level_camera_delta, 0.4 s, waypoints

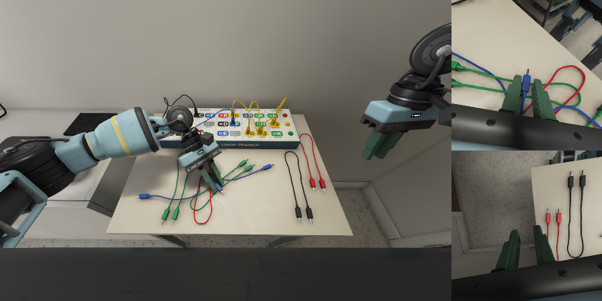R 350 306 215, 3 96 -29, -100 0 -9, 22. L -28 439 199, 48 65 -59, -78 1 -62, 18. Base. Head 0 54. Camera 1264, 0 81 59, 100 0 0

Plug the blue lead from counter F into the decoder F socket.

R500500500 L503506496500500500482
